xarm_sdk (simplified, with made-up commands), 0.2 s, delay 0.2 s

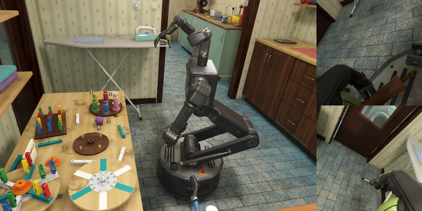R 285 -401 987, 0 0 -100, 100 0 0, 96, tips 15 -12 123, 21 106 124, 4 106 125, -13 107 122, -28 104 102. L 166 -26 319, -9 5 -99, -83 55 10, 16, tips 15 -32 123, 23 -65 125, 7 -63 124, -10 -43 56, -22 -42 51. Base. Camera 231 1383 1437, 3 -87 -49, -100 -6 5
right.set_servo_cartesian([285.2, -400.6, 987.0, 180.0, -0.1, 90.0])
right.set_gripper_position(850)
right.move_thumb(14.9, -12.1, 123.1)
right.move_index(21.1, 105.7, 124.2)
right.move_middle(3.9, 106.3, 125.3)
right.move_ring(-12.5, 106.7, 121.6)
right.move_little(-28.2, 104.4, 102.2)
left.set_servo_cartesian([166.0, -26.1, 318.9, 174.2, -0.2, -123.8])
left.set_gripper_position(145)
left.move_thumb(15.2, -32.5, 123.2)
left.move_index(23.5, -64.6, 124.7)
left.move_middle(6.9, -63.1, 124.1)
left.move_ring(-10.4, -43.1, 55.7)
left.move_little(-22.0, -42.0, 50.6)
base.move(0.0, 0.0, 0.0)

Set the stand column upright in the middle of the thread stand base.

right.set_servo_cartesian([284.9, -400.7, 987.0, 180.0, -0.1, 90.0])
left.set_servo_cartesian([169.5, -25.0, 327.7, 174.5, -0.3, -123.3])
left.set_gripper_position(15)
left.move_thumb(17.9, -53.8, 115.1)
left.move_index(22.4, -53.0, 121.1)
left.move_middle(6.1, -53.7, 119.8)
left.move_ring(-10.1, -42.5, 56.0)
left.move_little(-21.6, -41.9, 50.5)
